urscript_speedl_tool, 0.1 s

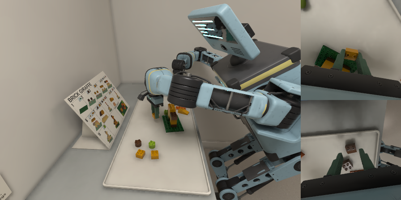R 174 469 1048, 0 100 1, 100 0 2, 44. L 7 460 754, 1 100 1, -40 0 92, 30. Base. Camera 531, -2 44 90, 100 5 0

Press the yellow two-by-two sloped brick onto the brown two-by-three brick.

speedl(in_tool([0.000, 0.000, 0.000, 0.00, 0.00, 0.00]), a=5) # right
rq_move(152) # right
speedl(in_tool([-0.008, -0.005, -0.154, 0.01, 0.00, 1.75]), a=5) # left
rq_move(208) # left
set_base([0.000, 0.000, 0.00])
